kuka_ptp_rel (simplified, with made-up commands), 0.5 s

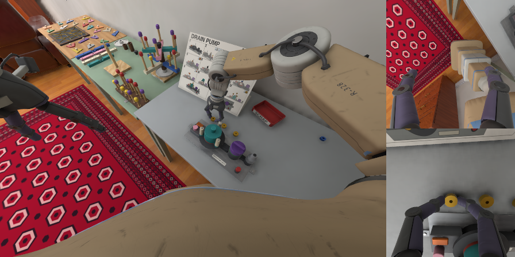R joints 91 3 -127 58 -59 19 -70, 461 -195 16, 1 0 -100, -77 -64 0, 18, tips 0 -17 146, 0 18 146. L joints 151 39 -122 130 -67 41 -93, 269 239 310, 0 0 -100, 0 -100 0, 126, tips 0 75 146, 0 -74 147. Torso joints 569. Base. Camera 68 -40 566, 53 -6 -84, -15 -99 -2

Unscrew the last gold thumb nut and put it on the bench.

R: PTP_REL {A1 1.66, A2 0.98, A3 0.75, A4 2.47, A5 -0.59, A6 -0.24, A7 -0.13}
R: GRIP(30.2)
R: SET_thumb({thumb_x 0.0, thumb_y -22.6, thumb_z 6.7})
R: SET_index({index_x 0.0, index_y 27.8, index_z 9.8})
